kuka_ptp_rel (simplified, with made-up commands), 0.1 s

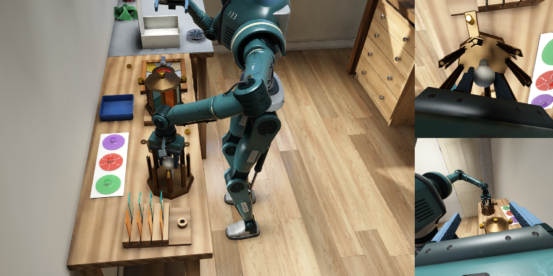R joints 19 32 13 124 -60 84 -39, 346 -160 387, 3 100 -7, 100 -3 8, 110. L joints -50 103 24 108 -90 62 97, 366 432 96, 0 0 -100, 94 -33 0, 44. Torso joints 493. Base. Camera 287 1304 1033, -5 -73 -69, -100 6 0

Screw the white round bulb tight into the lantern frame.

L: PTP_REL {A1 -0.51, A2 -0.19, A3 0.61, A4 -0.14, A5 0.07, A6 0.20, A7 -12.73}
L: GRIP(40.8)
